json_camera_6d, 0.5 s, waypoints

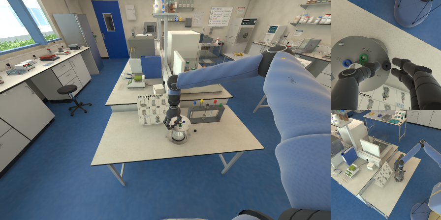R 55 118 853, 0 76 64, -89 30 -35, 29, tips 0 -26 177, 15 25 178, -15 25 178. Base. Camera 1647, 0 -76 -65
{"arm": {"position": [0.055, 0.118, 0.853], "rotation": [0.464, 0.571, -0.677, -0.886, 0.300, -0.355], "gripper": 0.029, "thumb": [0.000, -0.026, 0.177], "index": [0.015, 0.025, 0.178], "middle": [-0.015, 0.025, 0.178]}, "base": [0.000, 0.000, 0.000]}

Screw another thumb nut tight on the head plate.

{"arm": {"position": [0.054, 0.118, 0.855], "rotation": [0.995, 0.061, -0.074, -0.096, 0.645, -0.758], "gripper": 0.029, "thumb": [0.000, -0.026, 0.177], "index": [0.015, 0.025, 0.178], "middle": [-0.015, 0.025, 0.178]}, "base": [0.000, 0.000, 0.000]}
